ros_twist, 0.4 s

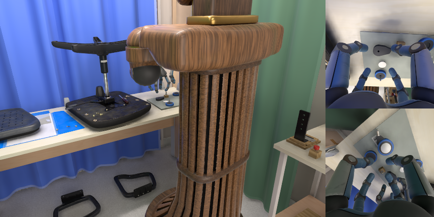R 687 -466 153, 0 0 -100, -6 100 0, 56, tips 0 -38 179, 38 0 179, 0 38 179, -38 0 179. L 726 -301 106, 0 0 -100, 63 -78 0, 95, tips 0 57 179, 58 0 179, 0 -57 179, -58 0 179. Base. Camera -733 774 648, 74 -56 -37, -61 -79 -2

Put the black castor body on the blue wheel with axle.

right_twist: {linear: {x: 0.000, y: 0.000, z: 0.000}, angular: {x: 0.00, y: 0.00, z: 0.00}}
right_gripper: {position: 0.056}
right_thumb: {thumb_x: 0.000, thumb_y: 0.000, thumb_z: 0.000}
right_index: {index_x: 0.000, index_y: 0.000, index_z: 0.000}
right_middle: {middle_x: 0.000, middle_y: 0.000, middle_z: 0.000}
right_ring: {ring_x: 0.000, ring_y: 0.000, ring_z: 0.000}
left_twist: {linear: {x: 0.002, y: 0.000, z: -0.129}, angular: {x: -0.01, y: 0.00, z: 0.02}}
left_gripper: {position: 0.080}
left_thumb: {thumb_x: 0.000, thumb_y: -0.019, thumb_z: 0.000}
left_index: {index_x: -0.019, index_y: 0.000, index_z: -0.001}
left_middle: {middle_x: 0.000, middle_y: 0.018, middle_z: -0.001}
left_ring: {ring_x: 0.018, ring_y: 0.000, ring_z: -0.001}
cmd_vel: {linear: {x: 0.000, y: 0.000}, angular: {z: 0.000}}
